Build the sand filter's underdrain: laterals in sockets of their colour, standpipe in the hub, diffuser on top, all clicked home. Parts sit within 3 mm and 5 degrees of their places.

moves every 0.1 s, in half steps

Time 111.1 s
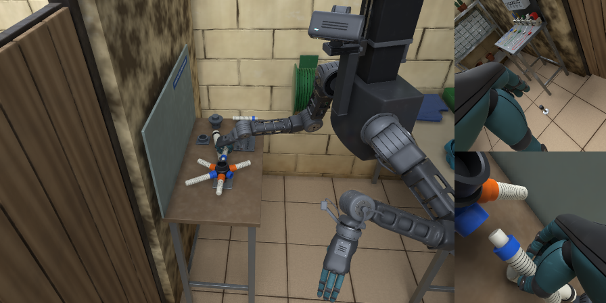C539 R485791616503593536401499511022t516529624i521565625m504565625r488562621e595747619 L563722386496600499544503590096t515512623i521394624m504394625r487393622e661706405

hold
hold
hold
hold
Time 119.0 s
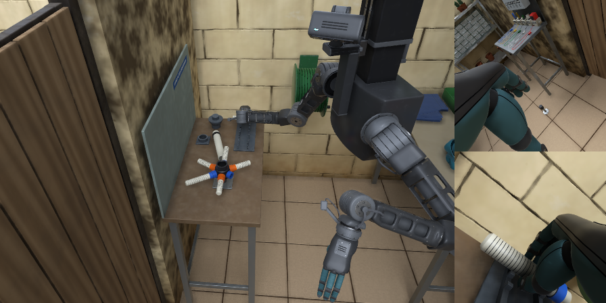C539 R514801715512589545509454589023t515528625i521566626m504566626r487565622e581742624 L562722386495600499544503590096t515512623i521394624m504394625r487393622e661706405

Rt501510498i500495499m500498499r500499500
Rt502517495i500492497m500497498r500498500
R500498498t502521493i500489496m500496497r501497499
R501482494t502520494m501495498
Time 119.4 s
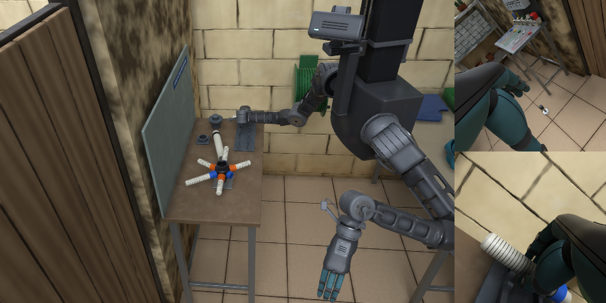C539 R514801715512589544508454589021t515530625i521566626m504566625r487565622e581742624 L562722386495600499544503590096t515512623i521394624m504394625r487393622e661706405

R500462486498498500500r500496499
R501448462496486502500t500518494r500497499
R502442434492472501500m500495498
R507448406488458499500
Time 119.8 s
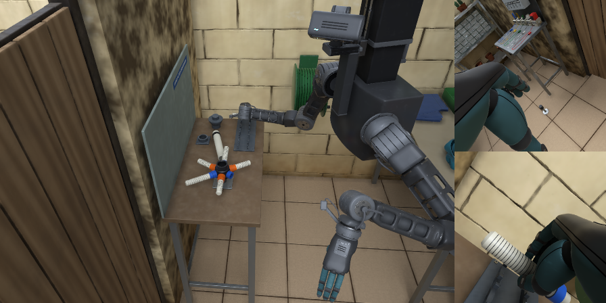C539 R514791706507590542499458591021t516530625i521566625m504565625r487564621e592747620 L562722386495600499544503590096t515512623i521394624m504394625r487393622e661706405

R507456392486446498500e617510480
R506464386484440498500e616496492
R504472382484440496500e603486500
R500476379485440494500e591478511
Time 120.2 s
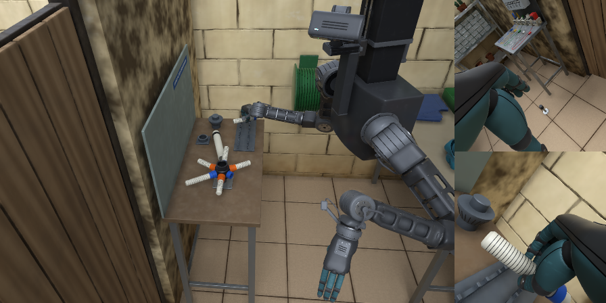C539 R515783681493594532460468586021t516529625i521566625m504565625r487564621e616747617 L563722386496600499544503590096t515512623i521394624m504394625r487393622e661706405

R500480379485438492500e580470524
R500482379487438490500e566464534
R500484379487438488500e551462544
R498486379490440487500e534460552
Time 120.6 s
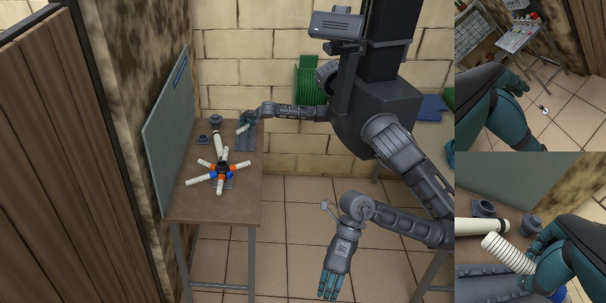C539 R515779654489598519423480561021t516529625i521566625m504565625r487564621e631740624 L563722386496600499544503590096t515512623i521394624m504394625r487393622e661706405

R498488379490440487500
R497492377492438485500
R497494377494438485500
R497494375496438485500
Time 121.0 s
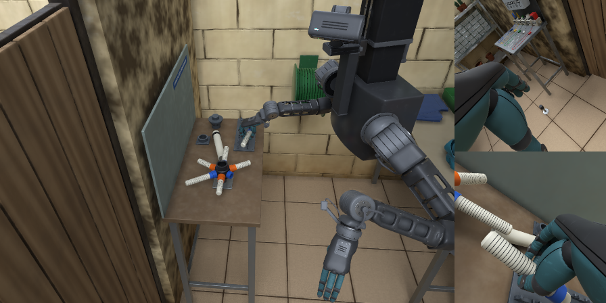C539 R515777626493599509403491521021t516529625i521566625m504565625r487564621e631732636 L563722386496600499544503590096t515512623i521394624m504394625r487393622e661706405

R497496375496440483500e444474562
R495498374498440484500
R495500374502438484500t499519494
R497502373504438484500
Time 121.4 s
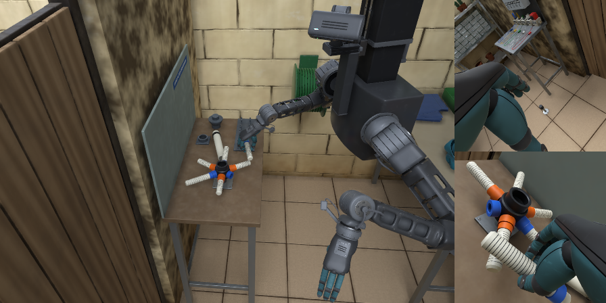C539 R516777599502600508403504475021t516530625i521566625m504565625r487564621e617729646 L562722386496600499544503590096t515512623i521394624m504394625r487393622e661706405

R495504373504438484500
R495508373506440485500
R495512374510440487500
R496520381509444489500e407538438
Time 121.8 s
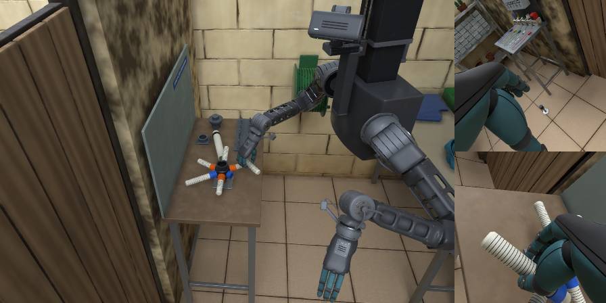C539 R516779571507598516425516436021t515530625i521566625m504565625r487564621e594733643 L562722386496600499544503590096t515512623i521394624m504394625r487393622e661706405

R495528395509452491500
R494536431505470495500
R492538467502486496500
R495526491
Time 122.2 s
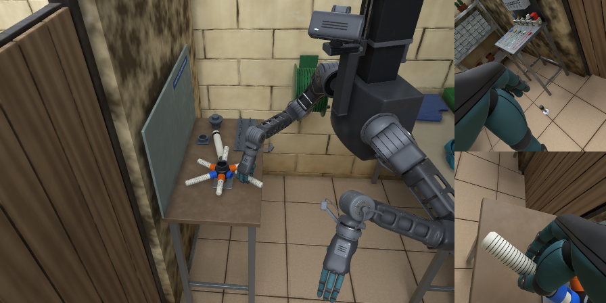C539 R515786556508597523444523420021t515530625i521566625m504565625r487564621e582739631 L562722386496600499544503590096t515512623i521394624m504394625r487393622e661706405

hold
hold
hold
hold
R493516505498494500500t498518495r501497499
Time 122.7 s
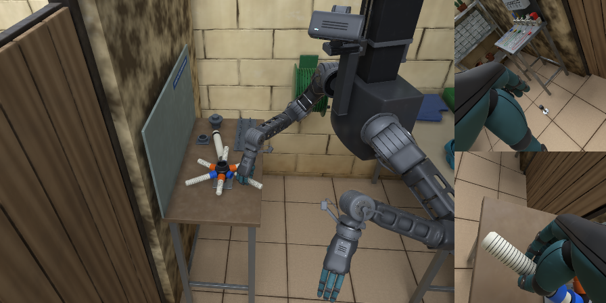C539 R514787555508597522444523420021t515530625i521566625m504565625r487564621e582739631 L562722386495600499544503590096t515512623i521394624m504394625r487393622e661706405

R485530510498490500500
R482524514500492500500
R482512512500496500500
R483504510
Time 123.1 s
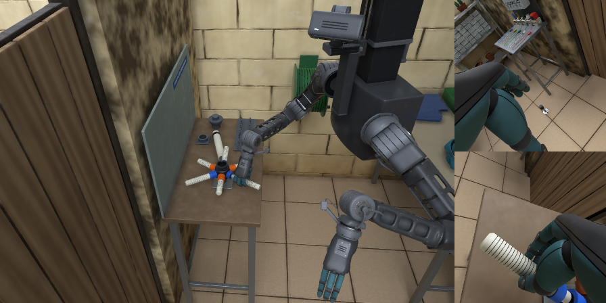C539 R511792558507597522449522417021t514529625i521565625m504565625r488565621e581738631 L562722386495600499544503590096t515512623i521394624m504394625r487393622e661706405

R484500512
R482500512t500519494r500497499
R482500512
R487498507
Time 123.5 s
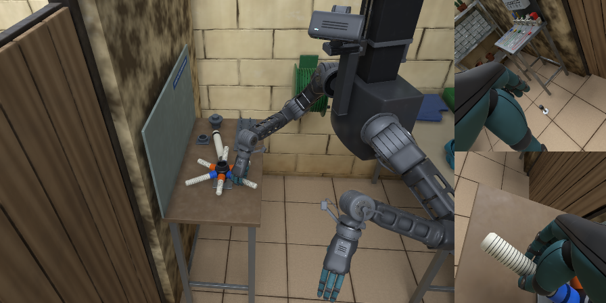C539 R507792560507597522449522417021t515529625i521565625m504565625r488564621e579738632 L562722386495600499544503590096t515512623i521394624m504394625r487393622e661706405

R496498503
hold
hold
Rt500524492i499487496m500494498
Rt503539482i499478492m500489496r501495498
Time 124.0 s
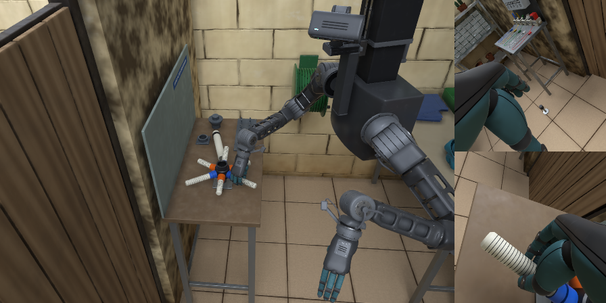C539 R507792560507597522449522417021t515529625i521565625m504565625r488564621e579737632 L563722386496600499544503590096t515512623i521394624m504394625r487393622e661706405

Rt506550471i499470487m501485494r501493498
Rt506550470i499470486
Ri499469486m501484493
Rr500492497
R498500502
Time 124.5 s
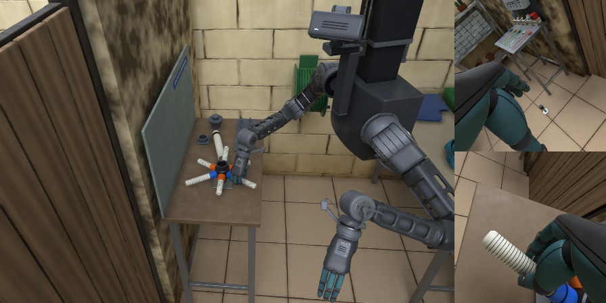C539 R507792561507597522449522417019t516531624i521566625m505565625r488564621e579737632 L563722386496600499544503590096t515512623i521394624m504394625r487393622e661706405

R489498509
R482496516
R475496521
R471494527502500502500
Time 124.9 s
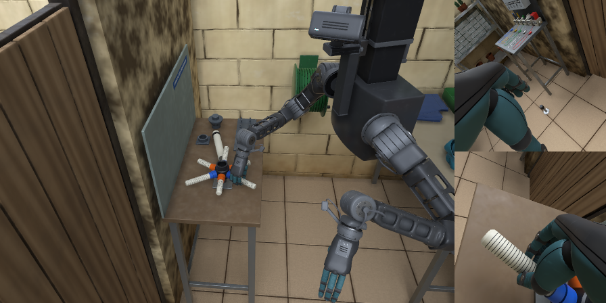C539 R506792561508597521450522416019t518531624i522566626m505565625r488564621e578737632 L563722385496600499544503590096t515512623i521394624m504394625r487393622e661706405

R466494530t505549469r500495499
R464492532
R464492532
hold
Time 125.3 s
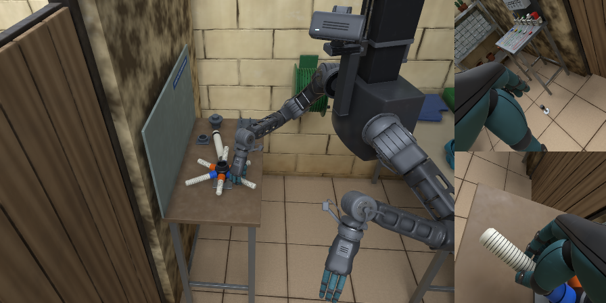C539 R506792561509598520451522415019t521532624i523566626m505565625r488564621e577736633 L564722385496600499544503590096t515512623i521394624m504394625r487393622e661706405

hold
R480494520
R491496509
R500498500
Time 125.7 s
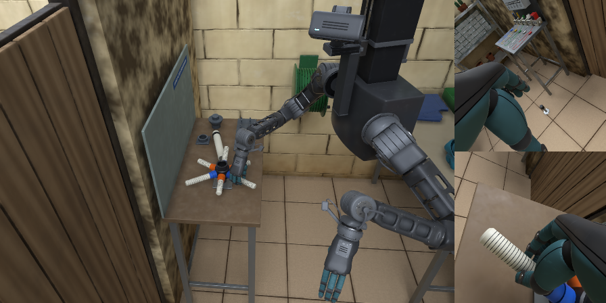C539 R506792561507597521451522416019t520532624i523566626m505565625r488564621e578737633 L563722385496600499544503590096t515512623i521394624m504394625r487393622e661706405

R507500495
R509500495
Rm500484493r501493498
hold
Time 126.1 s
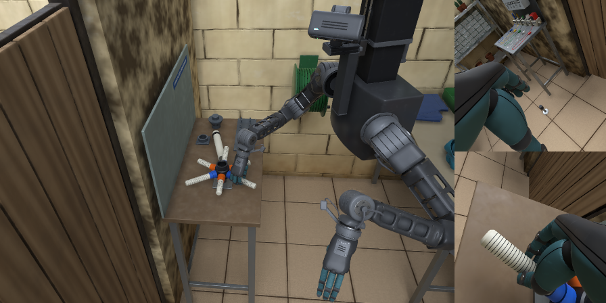C539 R506792561506597522449522417019t518532624i522566626m504566625r487565621e579737632 L562722386495600499544503590096t515512623i521394624m504394625r487393622e661706405

hold
R502500496t502528489i499483495m500492497r500496499
R500500498t501500500i500499500m501500500r500499500
R498500500t500498500i500502500m500502500r500502500
R498496500t500497499i500504500m500504500r500505500
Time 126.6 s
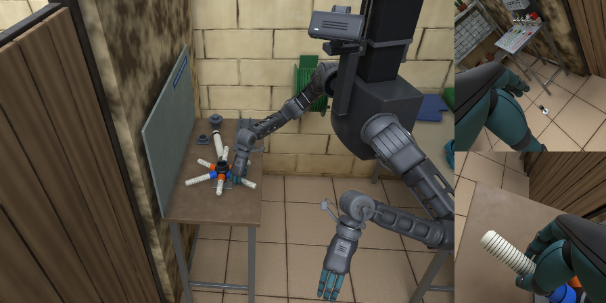C539 R506792561507597522449522417024t518528625i522568626m504567626r487566622e579737632 L562722386495600499544503590096t515512623i521394624m504394625r487393622e661706405

R496476500t499489499i500510499m500510499r500511500
R494450501t498496500i500503500m500503500r500504500
R488426515498504498500t498487500i499511500m500512500r500512500
R484412532496508498500t498486500i499513500m500514500r500514500
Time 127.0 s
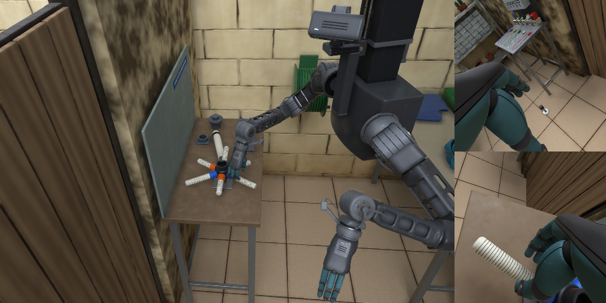C539 R504779563508597521448522418044t516519624i521577626m504577626r487577622e576735634 L563722386495600499544503590096t515512623i521394624m504394625r487393622e661706405

R477412560494516497500i499511500m500511500r500512500
R472420583490524497500e509470543
R468436599488528497500e521470545
R467452607488528497500e523468543
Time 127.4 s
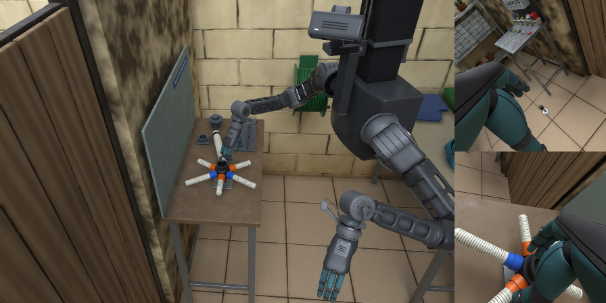C539 R498763581512599512434517427062t515509624i521586626m504585625r487586622e578729643 L563722386495600499544503590096t515512623i521394624m504394625r487393622e661706405

R464466613488530497500e525470539
R462478618488530499500e528476534
R464490618488528499500e527482525
R464502618488528501500
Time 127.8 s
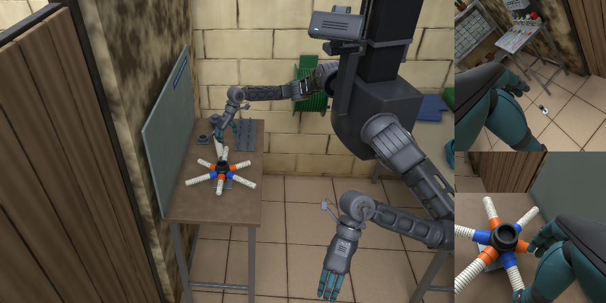C539 R490759606515599500420512441062t515508624i521586626m504585625r487586622e584723650 L563722386495600499544503590096t515512623i521394624m504394625r487393622e661706405

R464514617488530501500
R466526617488530501500
R466538613490528503500
R467548607490528503500
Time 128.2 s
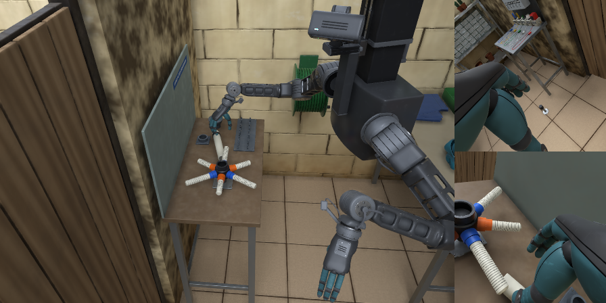C539 R482765630512598487409506459062t515508624i521586626m504585625r487586622e587723651 L563722386495600499544503590096t515512623i521394624m504394625r487393622e661706405

R470562599490528503500
R473574589489528505500
R479580570491526505500
R484580550494522503500
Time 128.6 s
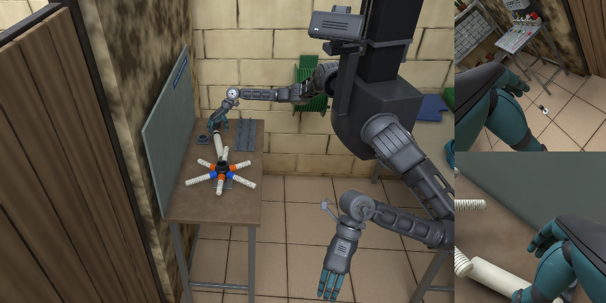C539 R477781648506597477402501478062t515508624i521586626m504585625r487586622e584727647 L563722386495600499544503590096t515512623i521394624m504394625r487393622e661706405

R489568525498512504500
R495550507500506502500
R500526500
hold
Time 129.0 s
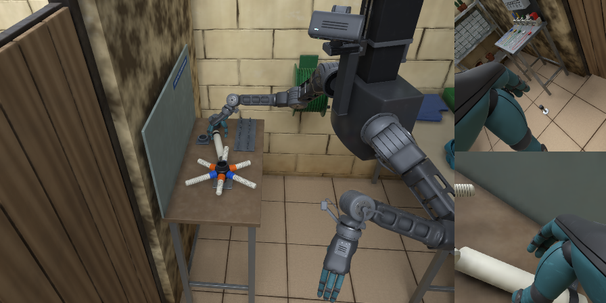C539 R476790650504597475402500483062t515508624i521586626m504585625r487586622e581729644 L563722386496600499544503590096t515512623i521394624m504394625r487393622e661706405

hold
hold
R500500500
R498510496
R497530488502498500500
